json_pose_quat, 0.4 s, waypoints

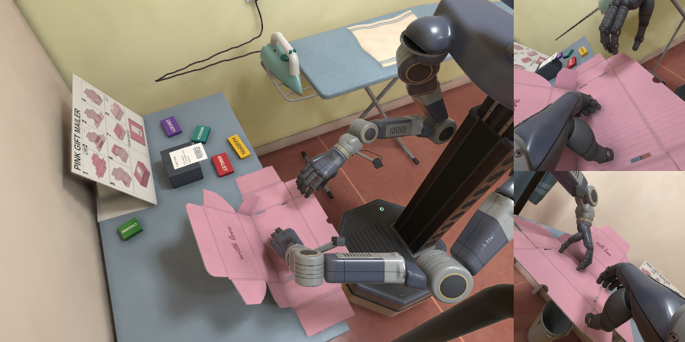R 426 -103 63, 50 9 -86, 81 28 51, 59, tips 15 10 124, 21 84 125, 4 84 125, -12 85 122, -27 87 109. L 559 35 17, -13 -2 -99, -8 100 -1, 78, tips 11 -1 124, 21 -94 126, 3 -94 124, -12 -95 122, -27 -94 107. Base. Camera 773 357 954, -20 -55 -81, -92 38 -3
{"right": {"position": [0.426, -0.103, 0.063], "rotation": [0.184, 0.568, 0.779, 0.191], "gripper": 0.059, "thumb": [0.015, 0.010, 0.124], "index": [0.021, 0.084, 0.125], "middle": [0.004, 0.084, 0.125], "ring": [-0.012, 0.085, 0.122], "little": [-0.027, 0.087, 0.109]}, "left": {"position": [0.559, 0.035, 0.017], "rotation": [0.065, 0.041, -0.997, 0.010], "gripper": 0.078, "thumb": [0.011, -0.001, 0.124], "index": [0.021, -0.094, 0.126], "middle": [0.003, -0.094, 0.124], "ring": [-0.012, -0.095, 0.122], "little": [-0.027, -0.094, 0.107]}, "base": [0.000, 0.000, 0.000]}

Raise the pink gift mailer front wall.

{"right": {"position": [0.407, -0.083, 0.018], "rotation": [0.212, 0.550, 0.785, 0.192], "thumb": [0.015, 0.009, 0.124]}, "left": {"position": [0.554, 0.036, 0.005], "rotation": [0.077, 0.041, -0.996, 0.005], "gripper": 0.079, "thumb": [0.015, 0.000, 0.124], "middle": [0.004, -0.094, 0.125], "little": [-0.027, -0.095, 0.107]}}
